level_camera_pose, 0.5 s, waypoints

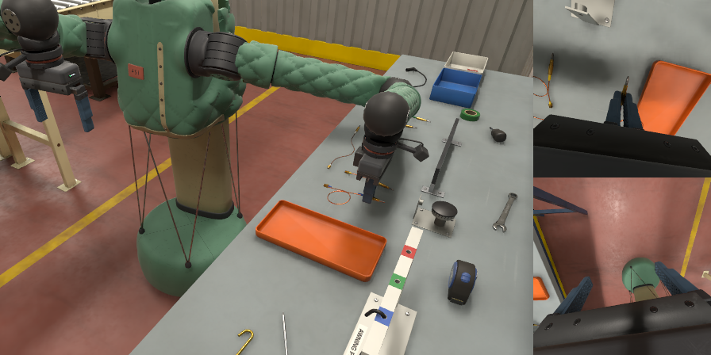R -416 392 735, 0 100 0, -94 0 33, 110. L 243 559 705, 0 100 1, -49 1 -87, 6. Camera 638, 1 59 81, 100 -2 0
R396598434500600500406500533110 L561640426500600501451501413006

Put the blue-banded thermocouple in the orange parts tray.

L543647410500600500450500413000
